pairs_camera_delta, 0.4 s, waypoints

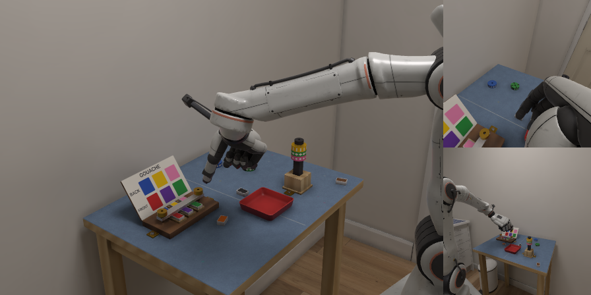R -8 55 1306, -34 73 60, 54 -37 76, 45, tips 22 20 175, 22 112 176, 9 62 105, -14 57 93, -30 55 84. Camera 739, -3 -91 -42

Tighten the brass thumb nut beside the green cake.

position x=+4 y=-2 z=-5 rotation rx=+0.8 ry=-3.1 rz=+0.5 thumb thumb_x=+0 thumb_y=+1 thumb_z=+0 index index_x=+0 index_y=+0 index_z=+0 middle middle_x=-1 middle_y=+0 middle_z=+0 ring ring_x=+0 ring_y=+0 ring_z=+0 little little_x=+0 little_y=+0 little_z=-1
